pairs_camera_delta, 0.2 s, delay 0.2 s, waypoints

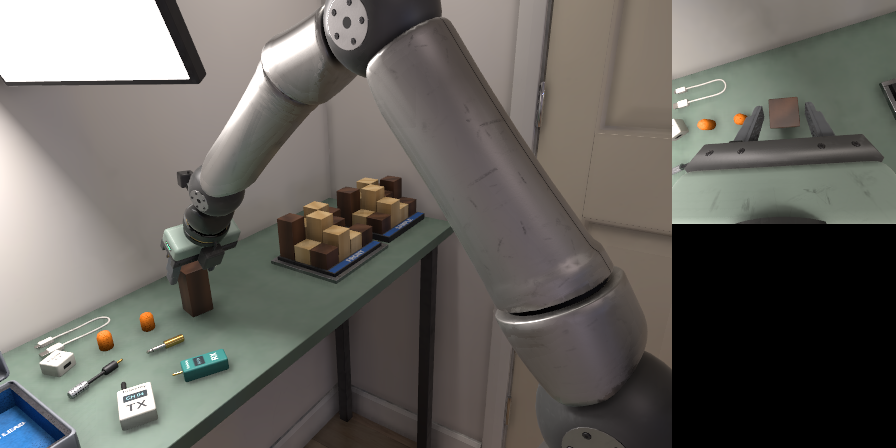R -249 79 857, -37 58 73, 75 -28 60, 59. Base. Camera 462, -5 -93 -37

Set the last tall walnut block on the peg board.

position x=+1 y=+0 z=-1 grip=-45 | base forward=+0 left=+0 turn_left=+0.0
